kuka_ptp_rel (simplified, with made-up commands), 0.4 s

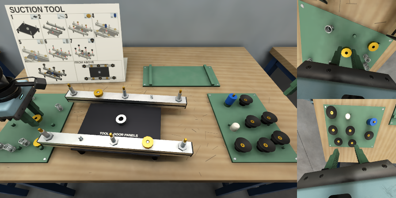R joints 125 74 -77 116 -80 106 -61, 422 -380 1018, 0 0 -100, 97 26 0, 47. L joints 113 72 -86 114 88 -89 -41, 447 372 890, 0 0 -100, -99 -11 0, 28. Torso joints 384. Base. Head 0 50. Camera 200 0 1282, 65 0 -76, 0 -100 0

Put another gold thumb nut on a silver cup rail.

R: PTP_REL {A1 -0.85, A2 -0.13, A3 0.72, A4 -0.10, A5 -0.15, A6 0.14, A7 -14.99}
L: PTP_REL {A1 8.66, A2 -1.61, A3 3.32, A4 -0.83, A5 7.19, A6 -9.21, A7 14.43}
L: GRIP(0.0)
SET_torso({t1 1.0})
